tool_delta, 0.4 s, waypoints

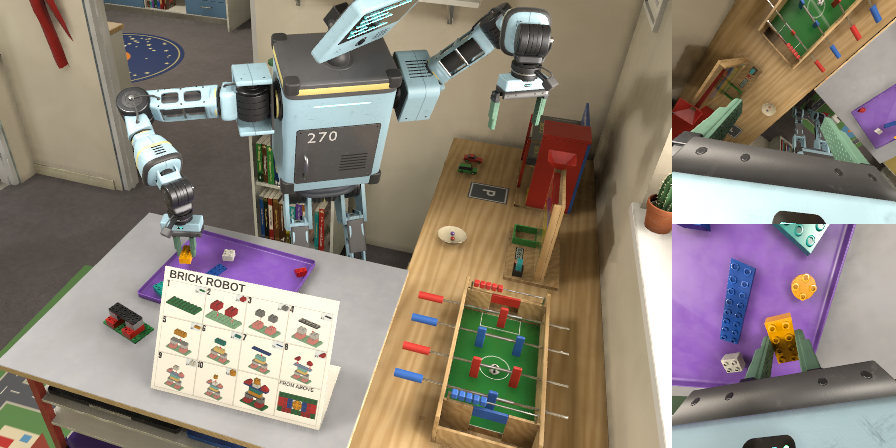R -412 1113 1379, 0 100 1, -100 0 3, 30. L 463 663 1366, 0 100 0, -97 0 -24, 110. Base. Camera 1175, 1 59 81, 100 -3 0

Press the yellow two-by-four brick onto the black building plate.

R622552459499500445470 L501500500 B500500500
